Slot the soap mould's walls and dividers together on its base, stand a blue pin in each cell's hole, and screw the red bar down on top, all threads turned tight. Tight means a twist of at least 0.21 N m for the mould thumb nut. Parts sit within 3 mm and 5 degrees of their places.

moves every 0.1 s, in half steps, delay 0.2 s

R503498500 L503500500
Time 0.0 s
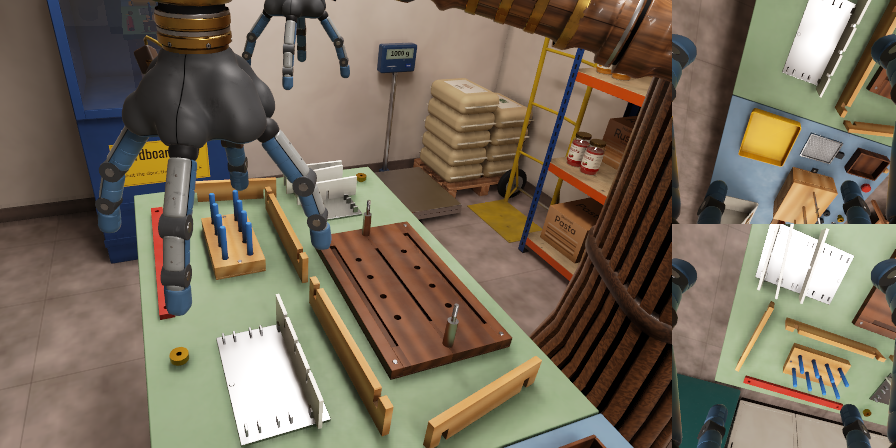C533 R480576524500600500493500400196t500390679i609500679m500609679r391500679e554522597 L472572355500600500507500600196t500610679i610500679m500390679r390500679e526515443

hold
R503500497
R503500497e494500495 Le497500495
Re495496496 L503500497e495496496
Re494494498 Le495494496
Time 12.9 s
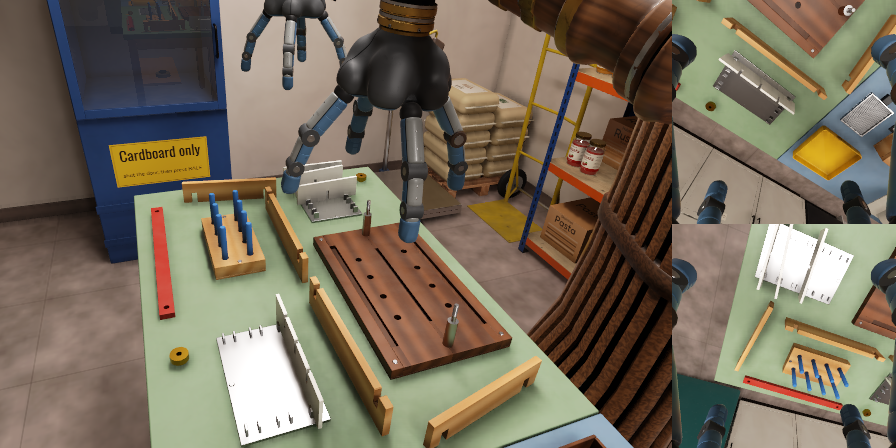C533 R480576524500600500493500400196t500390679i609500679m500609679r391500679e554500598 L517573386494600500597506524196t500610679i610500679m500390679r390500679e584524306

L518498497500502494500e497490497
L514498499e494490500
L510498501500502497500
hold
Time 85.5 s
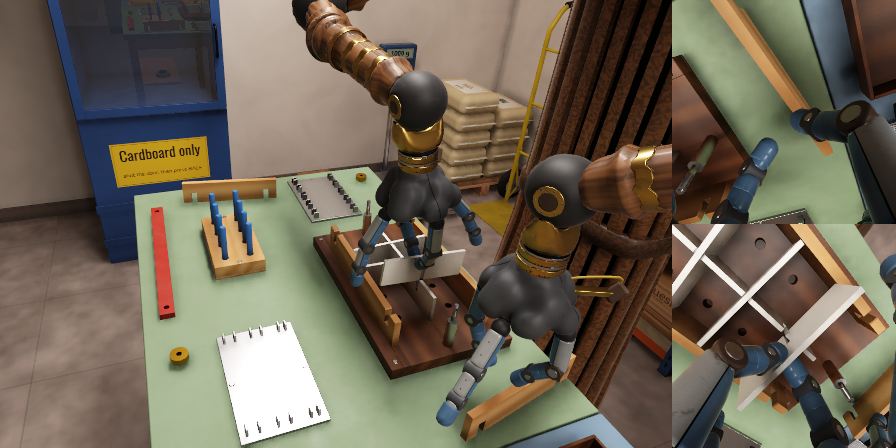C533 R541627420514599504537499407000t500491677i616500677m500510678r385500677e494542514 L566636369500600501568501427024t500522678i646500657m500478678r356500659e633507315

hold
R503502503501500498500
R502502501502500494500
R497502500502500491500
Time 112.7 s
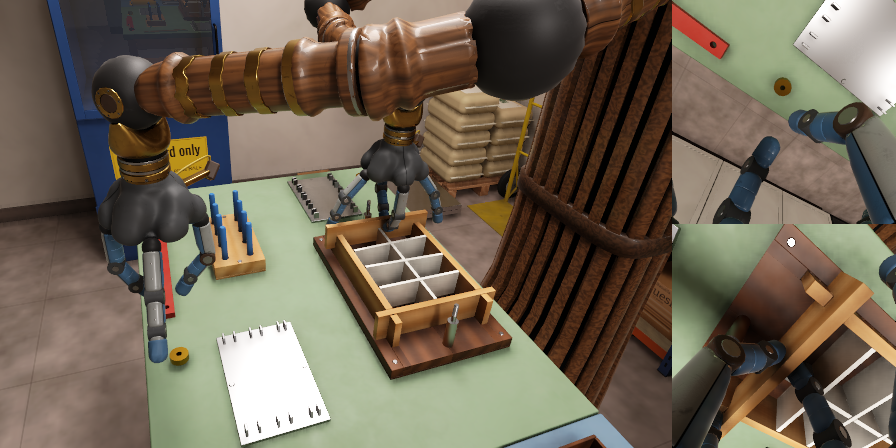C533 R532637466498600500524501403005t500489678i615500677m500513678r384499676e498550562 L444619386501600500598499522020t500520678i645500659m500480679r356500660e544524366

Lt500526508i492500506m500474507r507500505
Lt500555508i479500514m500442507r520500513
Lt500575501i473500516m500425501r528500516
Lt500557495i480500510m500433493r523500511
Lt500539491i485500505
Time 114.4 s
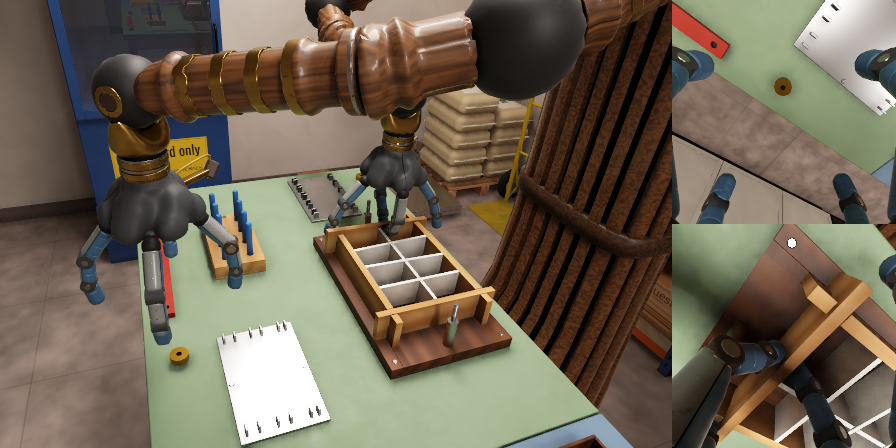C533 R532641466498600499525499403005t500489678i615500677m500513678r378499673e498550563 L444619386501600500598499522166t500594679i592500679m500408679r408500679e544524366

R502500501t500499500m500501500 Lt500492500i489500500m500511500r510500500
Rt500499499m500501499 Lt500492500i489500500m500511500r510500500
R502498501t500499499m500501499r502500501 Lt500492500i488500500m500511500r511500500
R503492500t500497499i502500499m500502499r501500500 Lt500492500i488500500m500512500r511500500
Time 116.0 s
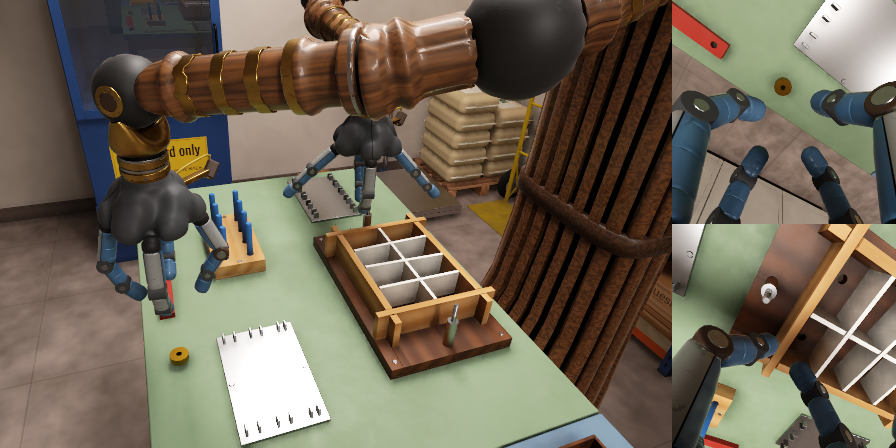C533 R515623463499600499507499400023t500479679i646500658m500521679r355500658e495544565 L444619386501600500598499522061t500545679i535500679m500465680r463500680e544524366

R400488479500524503500e490490481 Lt500494498i488500496m500513496r511500496
R403486479499526502500r499500499e490490481 Lt500500501i499500500m500501500r501500500
R403486479499526502500e488488474 Lt500499500i501500500m501500500r501500499
R400486479499526502500e487486468 Lt500488496i489500495m500511495r513500494
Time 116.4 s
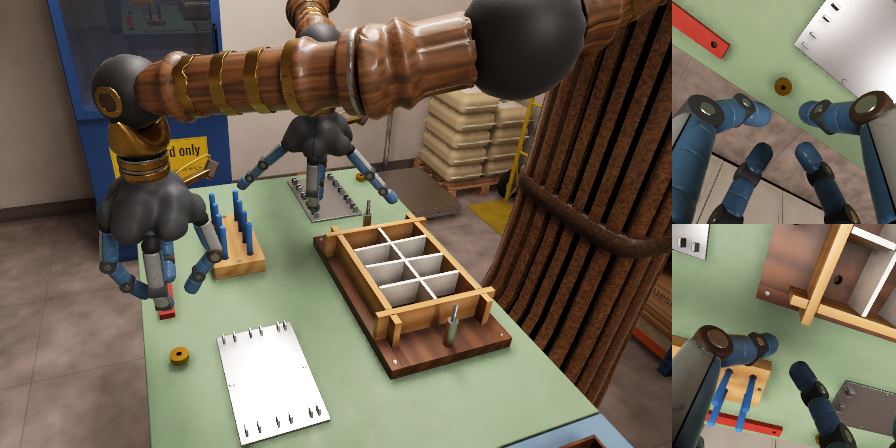C533 R493621458500600500487500401023t500479679i646500658m500521679r355500658e493541562 L444619386501600500598499522041t500533678i528500677m500473677r473500678e544524366

R406492479499524502500e488490464 Lt500498500i502500501m500498501r498500501
R415498481500524503500e490492463 Lt500498499i497500499m500503499r502500499
R433510486500520503500 Lt500504503i508500504m500492504r491500504
R460524492499514502500 Lm500495502r494500502
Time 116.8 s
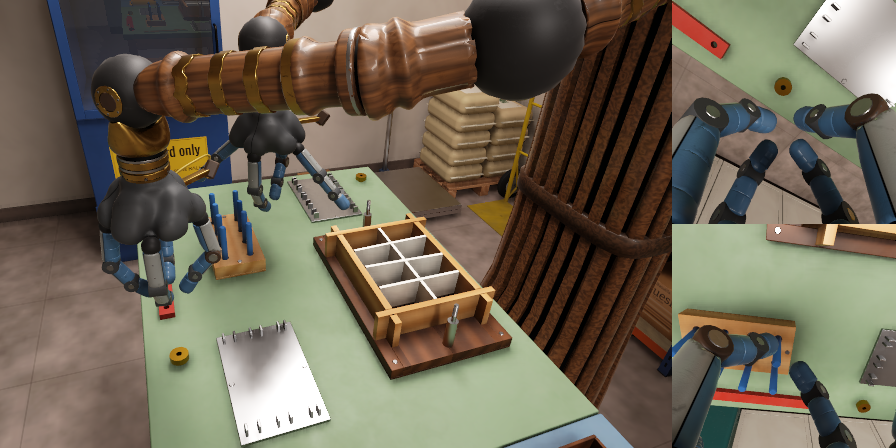C533 R471619453501600500468500405023t500479679i646500658m500521679r354500657e490538556 L444619386501600500598499522033t500528677i525500676m500476676r477500676e544524366

R484526497499508502500
hold
R504502501
hold
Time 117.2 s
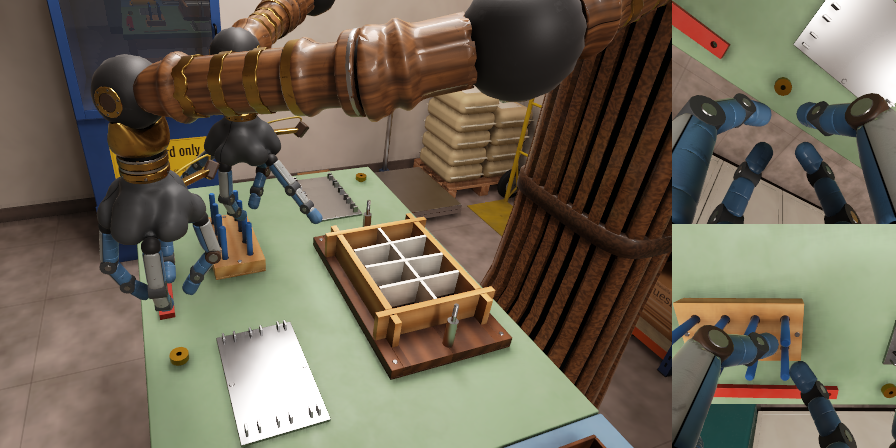C533 R463624451501600500459501409023t500479679i646500658m500521679r354500657e490540551 L444619386501600500598499522041t500530679i530500679m500470679r470500679e544524366

hold
R501512498
R503526497
R504532498
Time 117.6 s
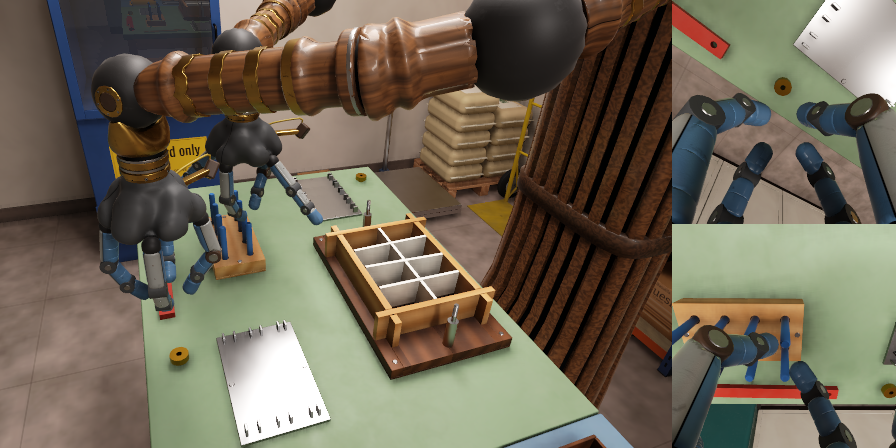C533 R463624451500600500459500409023t500479679i646500658m500521679r354500657e490540552 L444619386501600500598499522042t500530679i531500679m500470679r469500679e544524366

R503530500499502502500
R503526503
R503520503t500502500m500497500e501504490
R502512501t500505500m500495500
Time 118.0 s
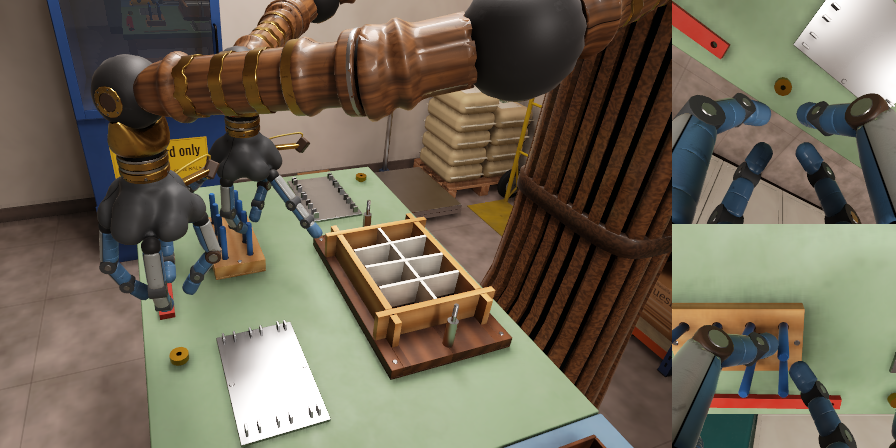C533 R463631451500600500459500409023t500479679i646500658m500521679r354500657e492543550 L444619386501600500598499522042t500530679i531500679m500470679r469500679e544524366

R501504498
R503500500t500505500m500495500
Rt500505500m500495500
Rt500505500m500495500
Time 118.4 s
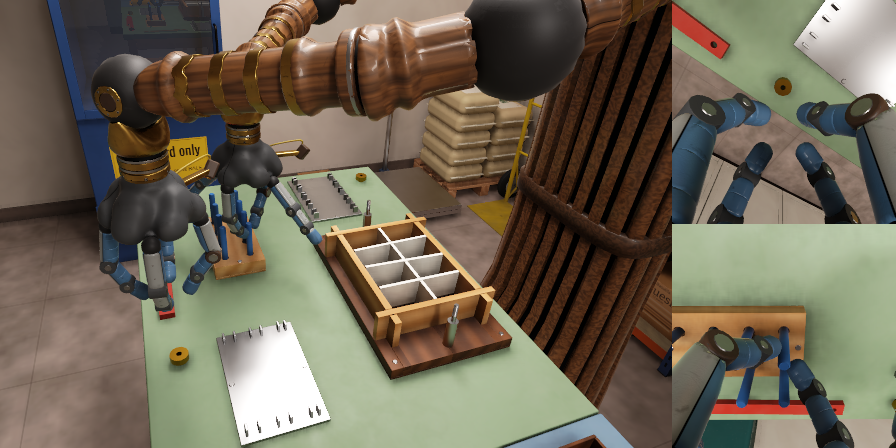C533 R463634451500600500459500409015t500483679i646500658m500517679r354500657e492544550 L444619386501600500598499522042t500530679i531500679m500470679r469500679e544524366

Rt500505500m500494500
Rt500511493i498500501m500483489r503500503
R502500501t500522484i495500504m500467475r507500506
Rt500530475i492500506m500456460r508500506
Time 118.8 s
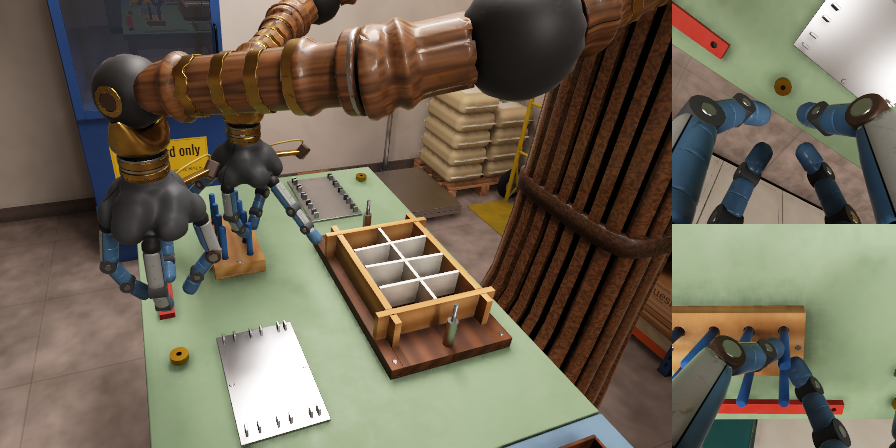C533 R463633451500600500459500409008t500487680i646500658m500514681r354500657e492544550 L444619386501600500598499522042t500530679i531500679m500470679r469500679e544524366

R503494500t500529477i492500506m500458463r508500506
R503488500t500529478i492500506m500458464r508500506
R502480501i492500506r508500505
R502472501t500529479i492500505r508500505
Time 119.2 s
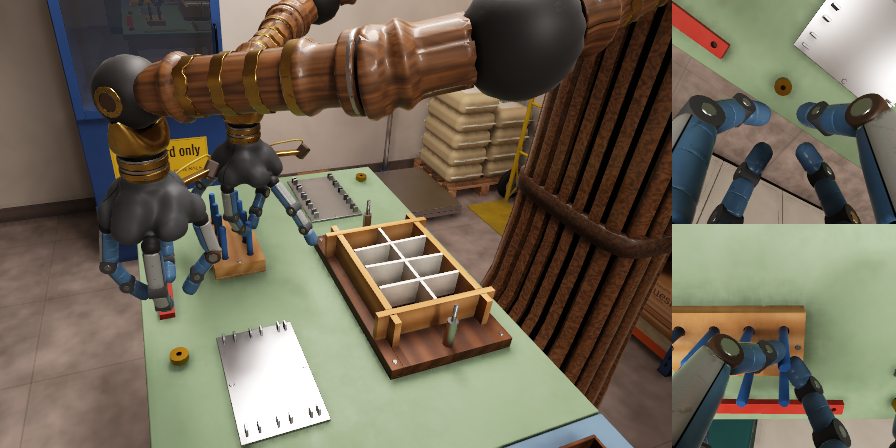C533 R463633451500600500459500409005t500488677i637500664m500512678r363500664e492544550 L444619386501600500598499522042t500530679i531500679m500470679r469500679e544524366

R503458500i492500505r508500505
R510444498i492500505r508500505
R530438492i492500505r508500505
R557440482i491500505r509500504e489480491
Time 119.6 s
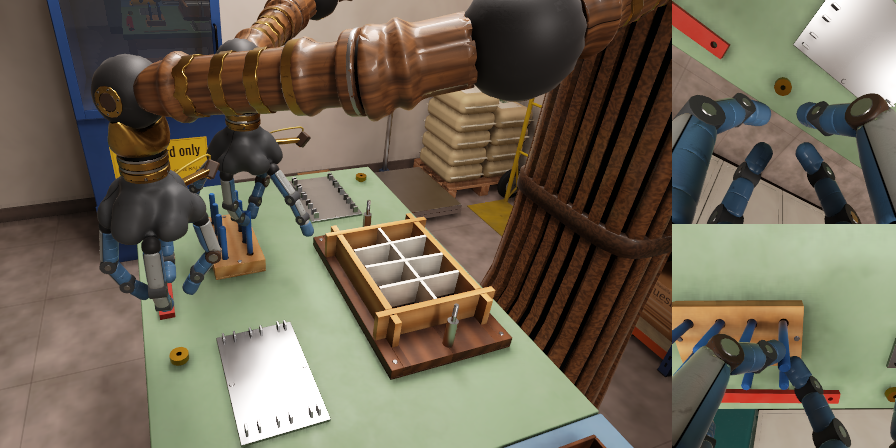C533 R463626451500600500459499409005t500488678i628500671m500512678r372500671e491542551 L444619386501600500598499522042t500530679i531500679m500470679r469500679e544524366

R579456475r508500504e493488481
R593476470
R599488468i496500501r503500502
R601492467
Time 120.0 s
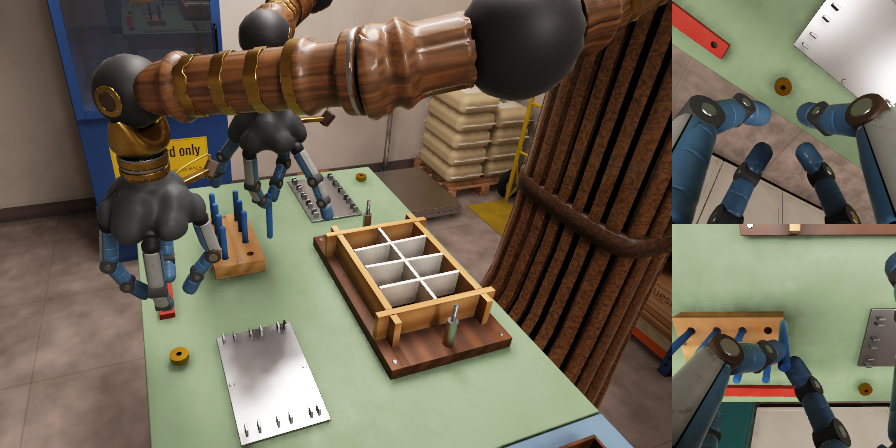C533 R476615447499600499458499409005t500488678i619500676m500512678r382500676e489538551 L444619386501600500598499522042t500530679i531500679m500470679r469500679e544524366

R601494467e503514459
R599494468e503512456
R599494468e507516454
R601492470e510518451
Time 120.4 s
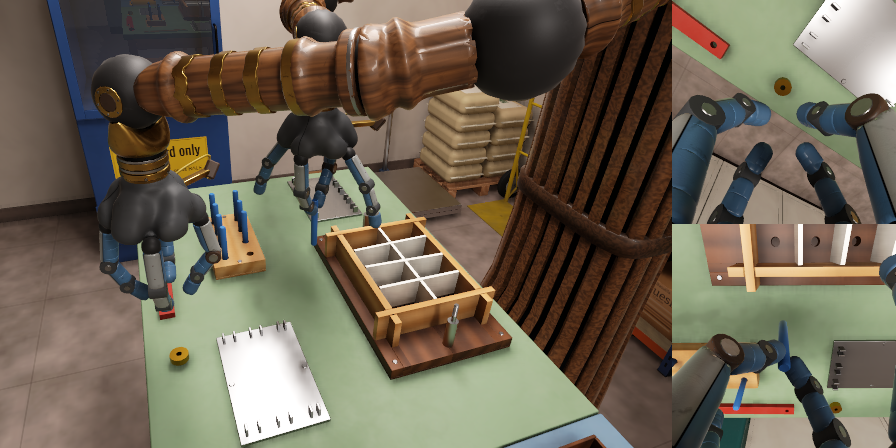C533 R498613439499600500458499409005t500488678i615500677m500512678r384500677e491542545 L444619386501600500598499522042t500530679i531500679m500470679r469500679e544524366

R601492470e511518447 L504498501
R598494470e513518443
R598494470e516518440
R599492468e519518437
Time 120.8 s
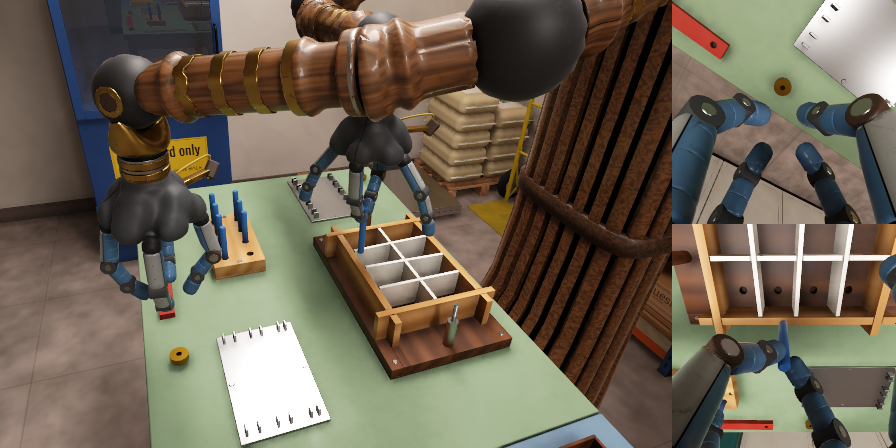C533 R520612432499600500458500409005t500488678i615500677m500512678r384500677e492546534 L444619386501600500598499522042t500530679i531500679m500470679r469500679e544524366

R598492470e521516434
R598494470e524516434
R598500470e527518434
R591510472e530518439
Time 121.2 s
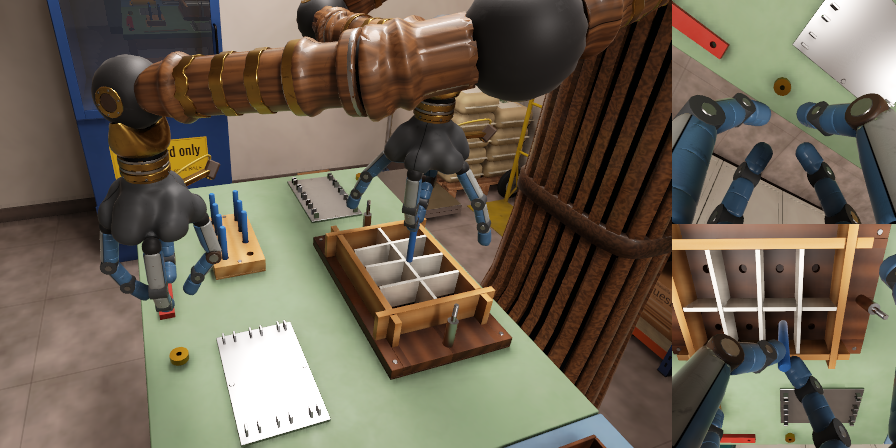C533 R541611425500600500458500409005t500488678i615500677m500512678r384500677e496549520 L444619386501600500598499522042t500530679i531500679m500470679r469500679e544524366

R565532481
R536550491
R514548499 L502498504500498500500
R502534504
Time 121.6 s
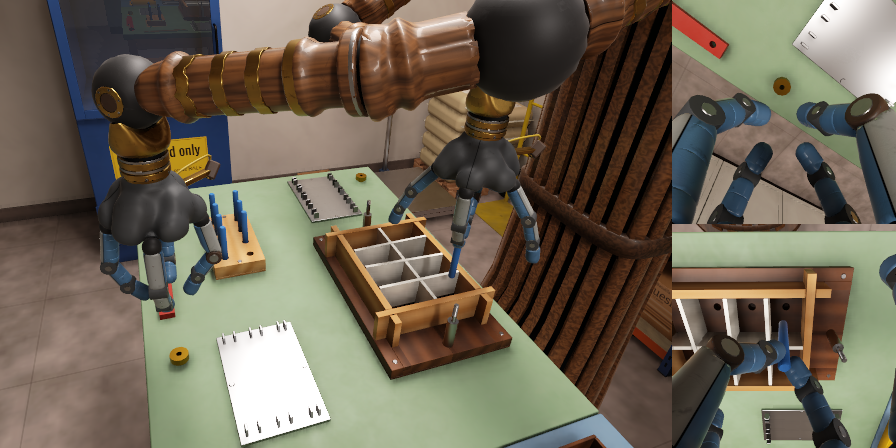C533 R558616420499600500458500409005t500488678i615500677m500512678r384500677e503554507 L444619386501600500598499522042t500530679i531500679m500470679r469500679e544524366

R499516504
hold
R503498503
hold
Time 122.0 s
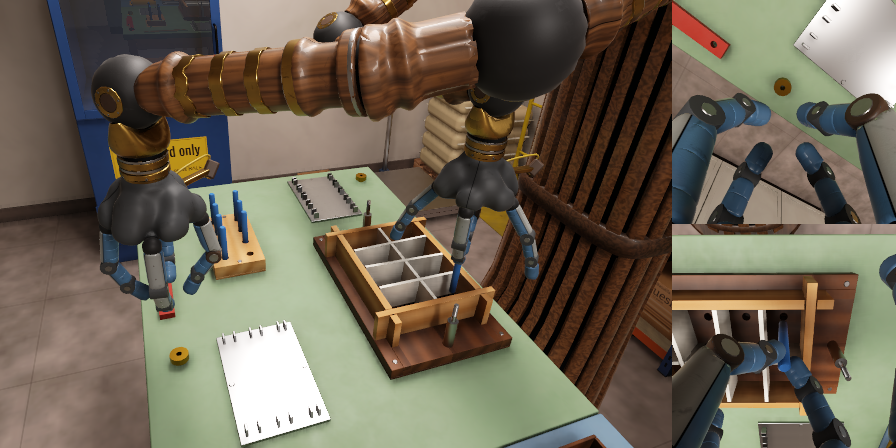C533 R559622420500600500459500409005t500488678i615500677m500512678r384500677e505557508 L444619386501600500597499523042t500530679i531500679m500470679r469500679e544524366

hold
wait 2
R499498504
hold
hold
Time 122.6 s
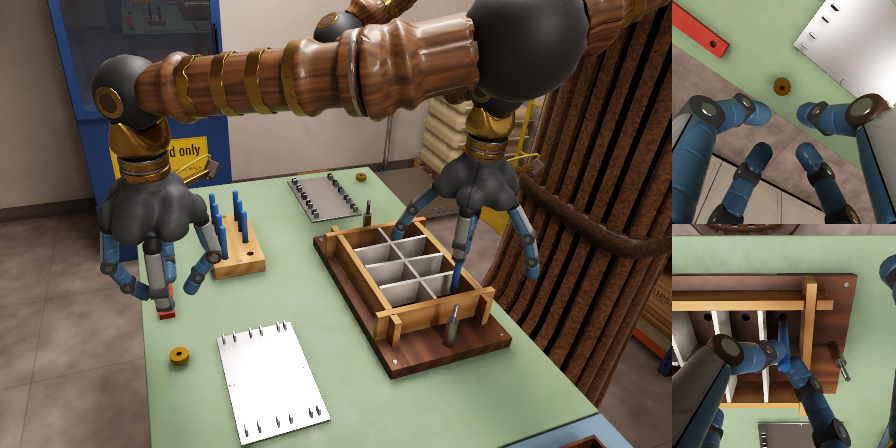C533 R559622420500600500459500409005t500488678i615500677m500512678r384500677e505557508 L444619386501600500597499523042t500530679i531500679m500470679r469500679e544524366

R503498503
hold
R502506501
R501522498
R501528498m499457463
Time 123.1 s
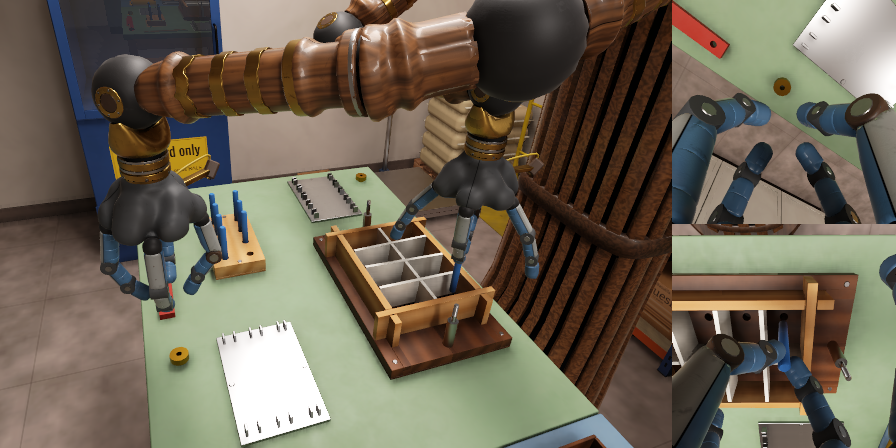C533 R559622420500600500459500409005t500488678i615500677m500512678r384500677e505557509 L444619386501600500597499523042t500530679i531500679m500470679r469500679e544524366

R502526501e501502498
R500522503500498500500
R500516503
R503512503500500500500
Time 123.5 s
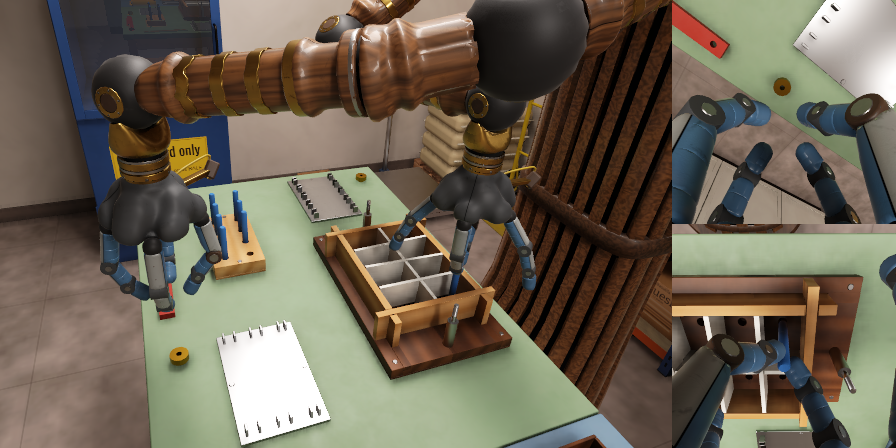C533 R559628419500600500459500409005t500488678i615500677m500512678r384500677e506559509 L444619386501600500597499523042t500530679i531500679m500470679r469500679e544524366

R503510503
R500508503
hold
hold
